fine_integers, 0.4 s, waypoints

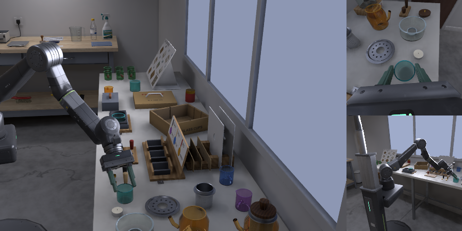R 532 -618 56, 9 -70 -71, -99 -13 0, 58. Base. Camera 265 -1734 784, 34 86 -37, 93 -36 2
53184,-61832,5622,18892,-16561,7827,5762,0,0,0

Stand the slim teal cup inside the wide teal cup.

53179,-61679,7355,18895,-16565,7823,5357,-18,22,0
